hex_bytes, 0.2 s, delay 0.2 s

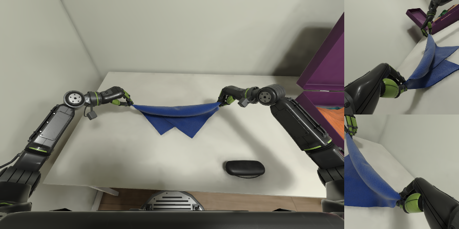R 241 476 441, -21 97 14, -46 -22 86, 0, tips 15 41 125, 21 52 126, 2 47 125, -13 47 122, -27 49 109. L -216 478 446, 39 88 28, -69 48 -54, 0, tips 17 -41 125, 22 -56 127, 4 -42 123, -12 -47 122, -28 -49 109. Base. Head 0 52. Camera 585, 0 79 62, 100 0 0

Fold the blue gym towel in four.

77889C8E0819812806FFF80080080080080080080080080080080080080080080073F7DC8EF7DC8137F7FFF800800800800800800800800800800800800800800800800800800800800
